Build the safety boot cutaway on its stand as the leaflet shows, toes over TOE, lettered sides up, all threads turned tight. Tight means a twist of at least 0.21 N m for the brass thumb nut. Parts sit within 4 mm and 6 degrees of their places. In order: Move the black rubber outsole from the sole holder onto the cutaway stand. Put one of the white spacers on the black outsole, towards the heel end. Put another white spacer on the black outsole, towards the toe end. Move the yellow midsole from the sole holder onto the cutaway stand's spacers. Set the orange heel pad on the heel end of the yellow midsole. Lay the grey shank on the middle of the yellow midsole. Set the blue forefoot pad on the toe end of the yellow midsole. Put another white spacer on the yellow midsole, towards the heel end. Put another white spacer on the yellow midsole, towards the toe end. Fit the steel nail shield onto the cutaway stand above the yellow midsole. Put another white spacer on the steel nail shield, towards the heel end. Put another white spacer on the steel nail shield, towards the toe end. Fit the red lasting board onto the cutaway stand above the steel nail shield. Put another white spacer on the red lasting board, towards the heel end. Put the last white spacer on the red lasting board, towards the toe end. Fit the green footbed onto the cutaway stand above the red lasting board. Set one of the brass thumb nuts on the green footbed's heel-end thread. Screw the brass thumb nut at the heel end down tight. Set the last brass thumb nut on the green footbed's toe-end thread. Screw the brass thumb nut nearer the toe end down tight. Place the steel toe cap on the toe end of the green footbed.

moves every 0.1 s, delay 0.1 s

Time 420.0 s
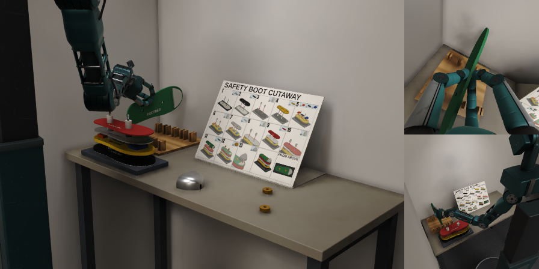C516 R454602744553552567575508434000t500487653i505503652m494503650e431578630

R464463477516494496500i470480470
R465465472514494496500i470480470
R467467468512494496500i470480470
R468471464510494495500i471480470
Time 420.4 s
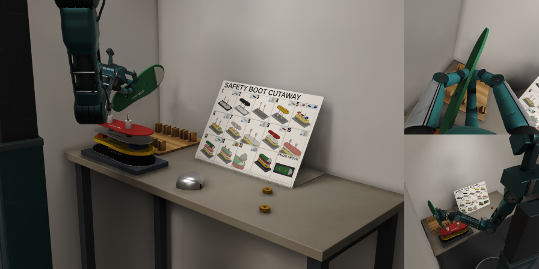C516 R439587735549533581581517444000t500487653i505503652m494503650e427584616

R470474461507494494500t499532477i471480470
R473478458504495494500t499532477i471479470
R477482456501496493500t499532477i471479470
R483489457497498493500t499532478i471479471
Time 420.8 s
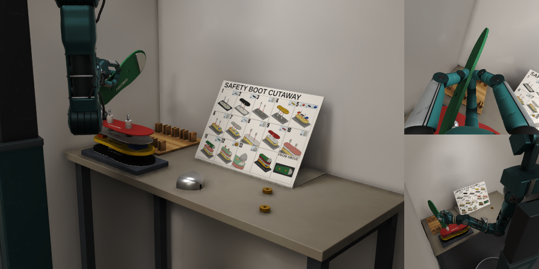C516 R427576718545522587586515452000t500487652i505503652m494503650e426588600

R489495459494499493500t499532478i471479471
R497501461492502492500t499532478i471479471
R504506461490505492500t499532478i471479471
R512512459487509492500t499532478i472479471
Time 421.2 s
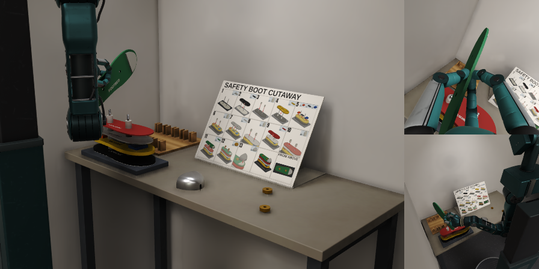C516 R423574703546524586588504452000t500487653i505503652m494503650e428588587

R519516457485512492500t499532477i472479471
R525519458483515491500t499532477i472478471
R528522459483517491500t499533477i472478471
R529523459483519491500t499533477i472478471
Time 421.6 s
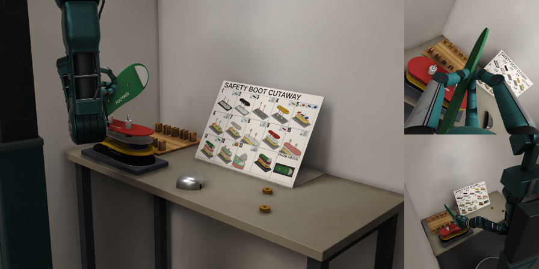C516 R432581684564535569577480439000t500487652i505503652m494503650e432588579

R528524459483520491500t499533477i472478471
R527525459483521490500t499533477i472478471
R525527459482522488500t499533477i472478471
R521528459481521486500t498533477i473478471
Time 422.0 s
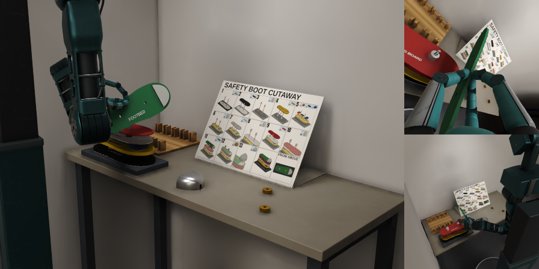C516 R444591666584537540554455429000t500487652i505503652m494503650e434587577

R517528461479520485500t498533477i473477471
R512530466478516484500t498533477i473477471
R508532472477513483500t498533477i473477471
R505535478475508483500t498533477i473477472
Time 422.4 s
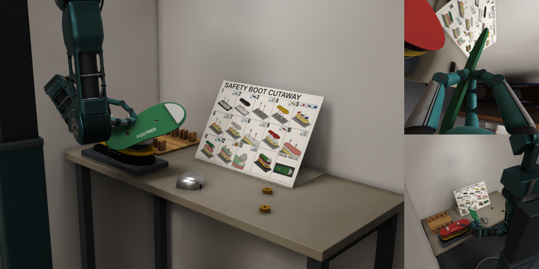C516 R451603650597524508523427436000t500487652i505503652m494503650e434587579

R502539483473504485500t498533477i473477472
R501545488472500488500t498533477i473477472
R502549491471497491500t498533477i473477472
R503551492472495494500t498533477i474476472
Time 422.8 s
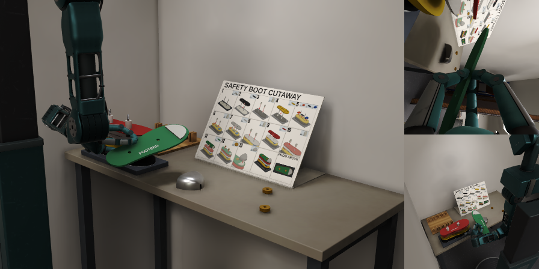C516 R452619643600503498502405468000t500487652i505503652m494503650e431588583

R503550493475495497500t498533477i474476472
R503541494483496500500t498533477i474476473m530483472
R502528496490498502500t498533477i474476473
R501515498t498533477i474476473
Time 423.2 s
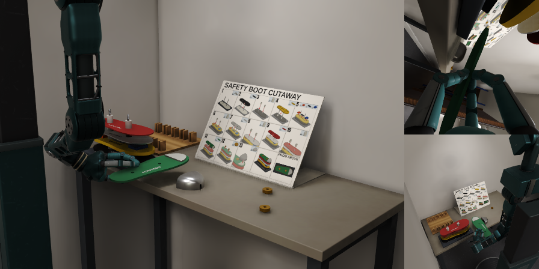C516 R453636641600498504498400496000t500487652i505503652m494503650e428588589

R500507500t498533477i475476473
R500502500500500500500t498533476i475476473m530482471
Rt498533476i475476473
Rt498533477i475476474m530482471
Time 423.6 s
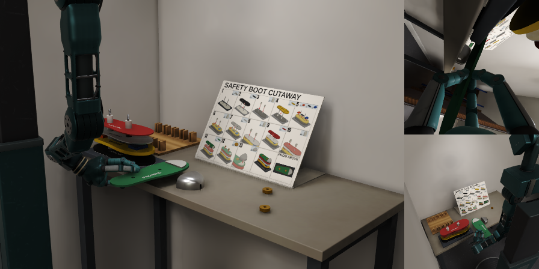C516 R453640640600500505500400500000t500487652i505503652m494503650e427588590

Rt498533477i476476474m530482471
Rt498533477i476477475m530482471
Rt498533477i476477475m530482471
Rt498533477i476477475m530482471
Rt498533476i476477475m530481470
R500501500t498533476i477477475m530481470
R500507500500499500500t498533477i477477476m530481470
R500513500t498533477i477477476m530481470
R500516501500499500500t498533477i477477476m530481470
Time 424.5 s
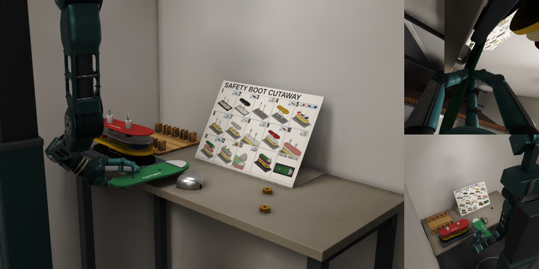C516 R453641640600500505500400500000t500487652i505503652m494503650e427588591

R499515501500499500500t498533477i477477477m530481470
R500512500t498533477i478477477m530481470
R500509500t498533477i478477477m530481470
R500505500t498533476i478477477m530480469
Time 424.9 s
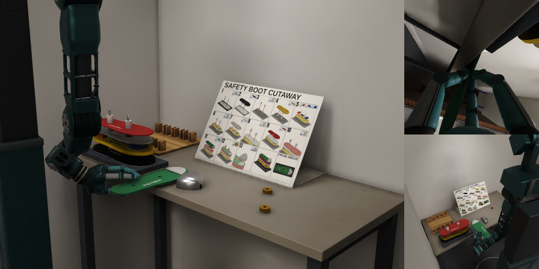C516 R453647640600499507499400500000t500487652i505503652m494503650e424588594

Rt498533476i478477477m530480469
Rt498533476i479477477m530480469
Rt498533477i479477478m530480469
Rt498526483i481485484m524484478
Rt499509496i494493496m509494494
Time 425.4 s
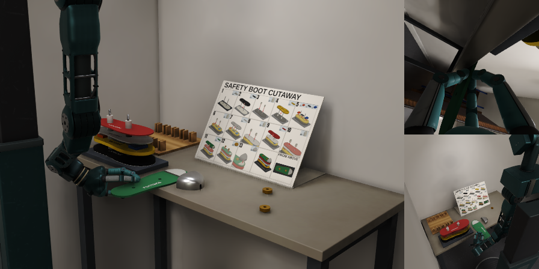C516 R453648640600500507500400500000t500487652i505503652m494503650e424588595

Rt500499500i501500500m499500500
Rt500499500
Rt500499499i501501499m499501499
Rt500499499i501501499m498501499
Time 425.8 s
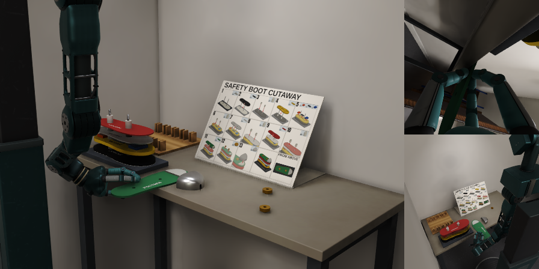C516 R453648640600500507500400500004t500485653i507504652m493504650e424588595

Rt500496499i506504499m495503500
Rt500489499i515509500m487508502
Rt500490500i516509501m486508503
Rt500495500i510506501m491505502
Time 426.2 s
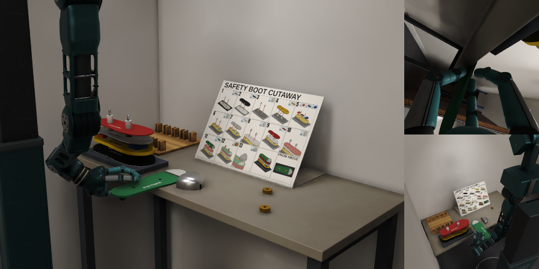C516 R453648640600500507500400500023t500477652i516509651m485509651e424588595

Ri503502500
hold
Ri499500500
hold
R498500500
R490500502
R480500504
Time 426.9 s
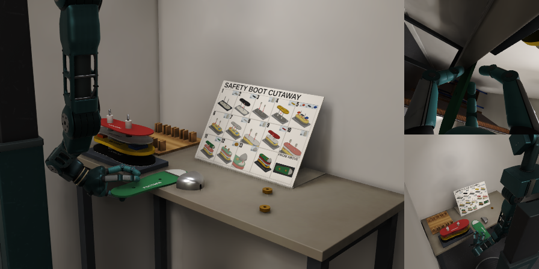C516 R453648640600500507500400500034t500474652i522513652m479512652e424588595

R472499505
R471498505
R476492504
R483485503
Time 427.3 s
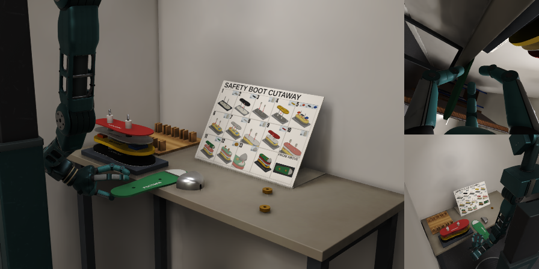C516 R445648642600500507500400500034t500474652i522513652m479512652e418587600

R492479501501500501500
R498475499502500502500
R506476495503502506500
R514479493504505510500
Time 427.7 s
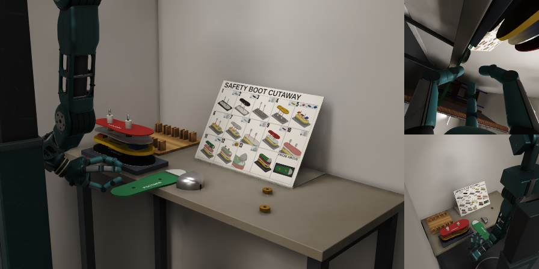C516 R439640643600501507501400499034t500474652i522513652m479512652e420588597

R528480492501509514500
R541481492498512517500
R553482489495512518500
R558484487494510518500
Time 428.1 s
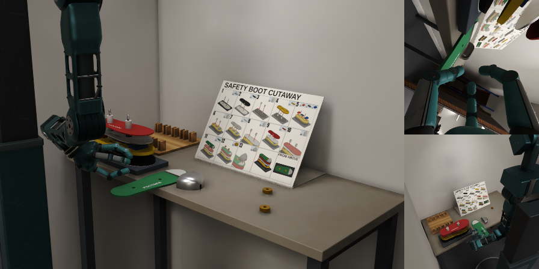C516 R449632639598521495520402496034t500474652i522513652m479512652e429588586

R558486483493508517500
R556489480494505516500
R553493475495502516500
R551496472496499515500
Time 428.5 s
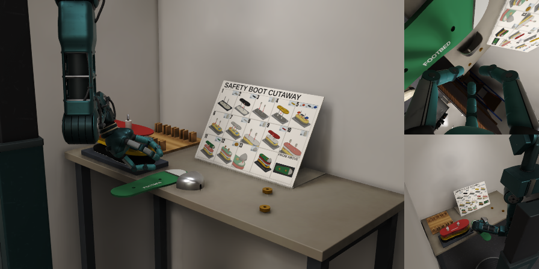C516 R472627632588543481544410501034t500474652i522513652m479512652e427588577

R548499468498497515500
R545502466500494515500
R540505463502491514500
R536507462504488512500
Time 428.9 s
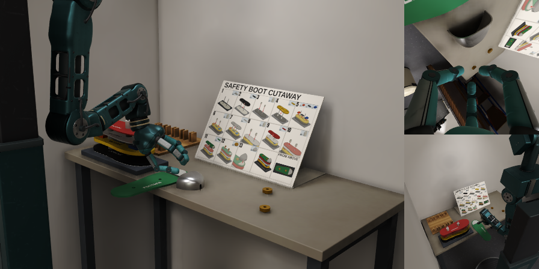C516 R491627619577562483563423505034t500474652i522513652m479512652e419587578

R530509462506485511500
R524511464508482510500
R516513467509480508500
R510515470511478505500
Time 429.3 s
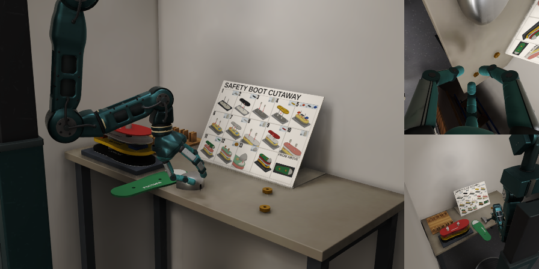C516 R503631604567574503573433513034t500474652i522513652m479512652e416588586

R503514474512476502500
R497514477514474499500
R492513483515471496500
R487513488516470494500
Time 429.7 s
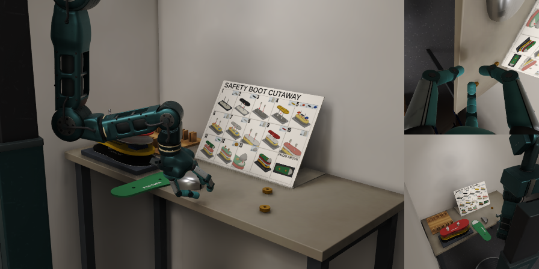C516 R505637595557573538570433526034t500474652i522513652m479512652e420588591

R482513495517468491500
R478513502519467488500
R475512509520467485500
R473512516520467484500
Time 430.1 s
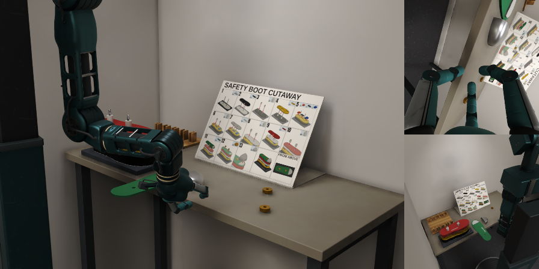C516 R498641593539552576547418533034t500474652i522513652m479512652e428588589

R471512523520468483500
R469512530520470484500
R467511535519473487500
R466510539517476490500
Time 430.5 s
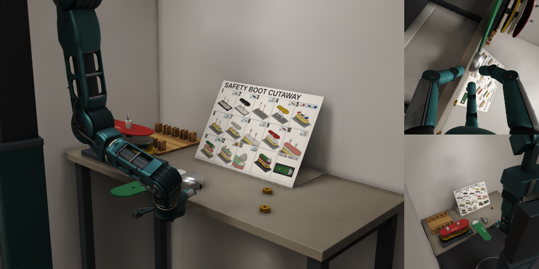C516 R485645602508520598513403519034t500474652i522513652m479512652e435588584

R470508536513482494500
R477506528508488497500
R487503517503494499500
R494501508501498500500
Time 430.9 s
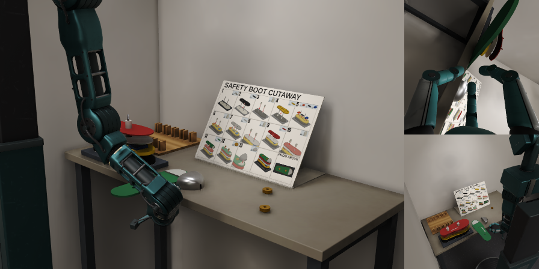C516 R474648615485502599501400502034t500474652i522513652m479512652e438588584

hold
R499500500500500500500
hold
hold
hold
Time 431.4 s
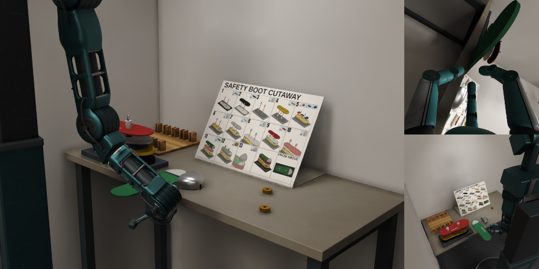C516 R471648619481500598500400500034t500474652i522513652m479512652e437588585

hold
R497500505t500504500i497498500m503499500
R495500511500499500500t500507498i491495497m509495497
R492500515t500501500i499499500m501500500
R492500515t500503499i496498499m504498499
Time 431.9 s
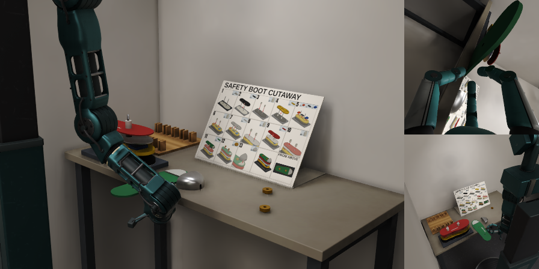C516 R470648621480500598500400500023t500479651i517510651m483510651e436588586

R492500514t500512495i486492493m514492493
R494500512t500501500i499499500m501499500
R496500507t500506498i491495496m509495496
Rt500493504i509505505m491505505
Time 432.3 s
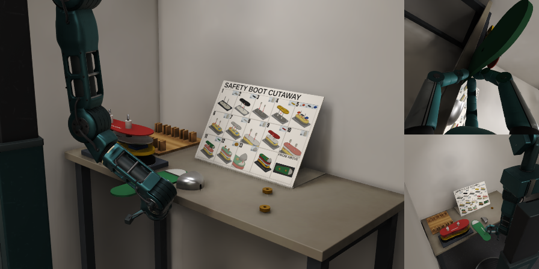C516 R467648627480500598500400500011t500484650i511507649m490506649e431588588

R500500500
Ri509505504m491505504
Rt500502500i499500501m500500501
Rt500506500i495497500m504498500
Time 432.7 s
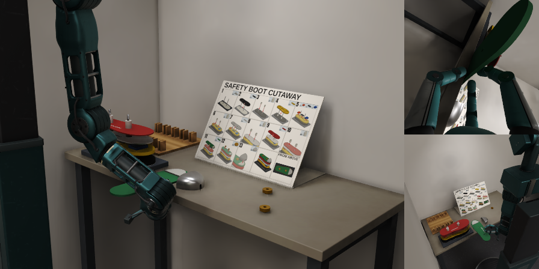C516 R467648627480500598500400500025t500479653i518511653m483510652e431588588

hold
Rt500505500i495497500m504497500
Rt500505500i495497500m504498500
Rt500506500i495497500m504498500
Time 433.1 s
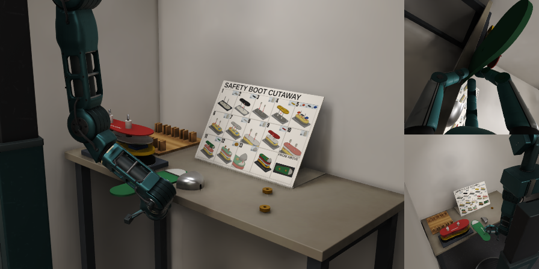C516 R467648627480500598500400500014t500485653i513508653m487508652e431588588

Rt500501500i495497500m505497500
Rt500507496i492495495m507496496
Rt500519489i478487484m521488485
Rt500530480i469482471m530482473
